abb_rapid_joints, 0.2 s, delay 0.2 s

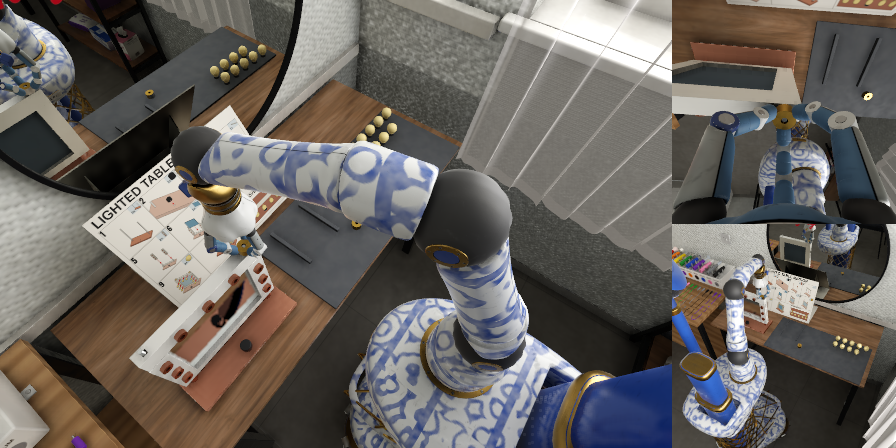R joints -24 18 -10 89 3 74 128, 500 123 283, 0 0 -100, -43 -90 0, 21, tips 0 -18 146, 16 9 145, -16 9 145. Torso joints 470. Base. Camera 171 277 905, 30 -41 -86, -80 -60 0
MoveAbsJ [-23.7,17.7,-10.3,88.7,3.4,73.9,128.5], vmax, fine, tool0;
g_MoveTo 20.6;
Set_thumb [0.0,-17.7,145.7];
Set_index [16.5,9.5,145.2];
Set_middle [-16.0,8.7,145.4];
Set_torso [469.6];
Set_base [0.0,0.0,0.0];

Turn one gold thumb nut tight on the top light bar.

MoveAbsJ [-24.0,17.6,-10.6,88.6,3.4,74.1,153.3], vmax, fine, tool0;
g_MoveTo 23.2;
Set_thumb [0.0,-18.8,145.8];
Set_index [18.2,10.2,145.6];
Set_middle [-17.1,8.9,145.5];
Set_torso [468.5];
Set_base [0.0,-0.1,0.0];
